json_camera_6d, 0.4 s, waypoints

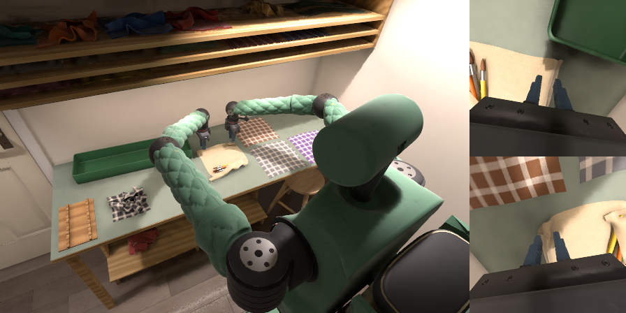R -17 -114 1579, -4 74 67, 44 62 -65, 24. L -189 -63 1513, -4 74 67, -44 -62 65, 24. Base. Camera 1045, 4 -74 -68
{"right": {"position": [-0.017, -0.114, 1.579], "rotation": [0.895, -0.272, 0.355, 0.445, 0.619, -0.647], "gripper": 0.024}, "left": {"position": [-0.189, -0.063, 1.513], "rotation": [-0.895, 0.271, -0.354, -0.443, -0.620, 0.648], "gripper": 0.024}, "base": [0.000, 0.000, 0.000]}

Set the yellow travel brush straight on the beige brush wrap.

{"right": {"position": [0.067, -0.052, 1.456], "rotation": [0.894, -0.272, 0.355, 0.445, 0.617, -0.649], "gripper": 0.024}, "left": {"position": [-0.090, -0.021, 1.414], "rotation": [-0.895, 0.271, -0.353, -0.443, -0.618, 0.649], "gripper": 0.024}, "base": [0.000, 0.000, 0.000]}
